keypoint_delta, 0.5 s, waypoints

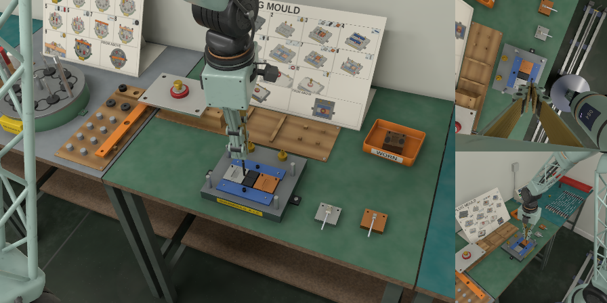R -40 715 702, 0 100 0, -24 -1 -97, 3. Base. Camera 1672, -7 72 70, 100 9 0

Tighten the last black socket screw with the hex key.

R497511495491500495509500504 B500500500
